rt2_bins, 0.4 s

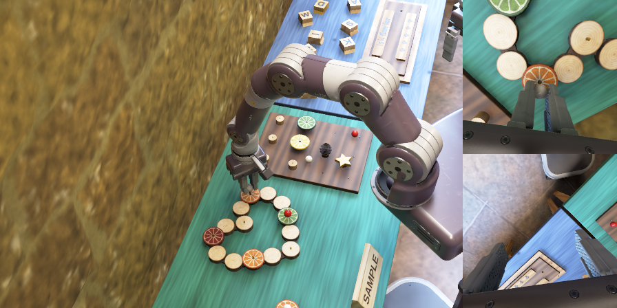R 313 -271 278, 0 0 -100, 0 100 0, 94. L 424 343 54, -1 0 -100, 17 99 -1, 18. Base. Camera -465 890 1376, 57 -33 -75, -56 -83 -7

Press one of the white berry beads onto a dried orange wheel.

0 128 128 128 128 128 128 0 128 127 127 128 128 128 255 128 128 128
